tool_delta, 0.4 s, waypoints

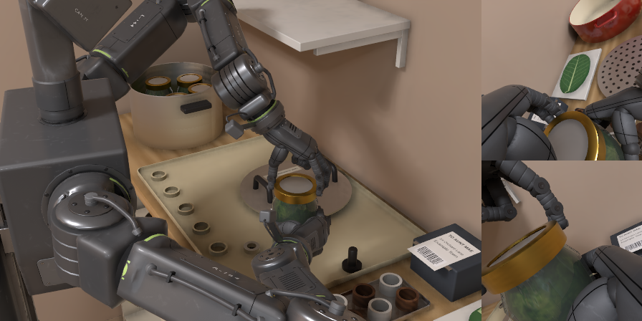R 72 638 942, -31 24 92, 95 0 32, 75, tips 12 -6 103, 17 84 105, 3 78 106, -11 79 103, -23 79 90. L 76 567 929, -1 100 0, -98 -1 21, 67, tips 12 2 104, 19 -78 105, 4 -79 106, -9 -36 47, -18 -35 42. Base. Camera 832, -2 49 87, 100 3 0

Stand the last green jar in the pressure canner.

R497497499539498490487t501525502i500489502m501488499r501494500l500499500 L499500499502500556485t501462496i499520499m501519497r500500500l500500500 B500500500
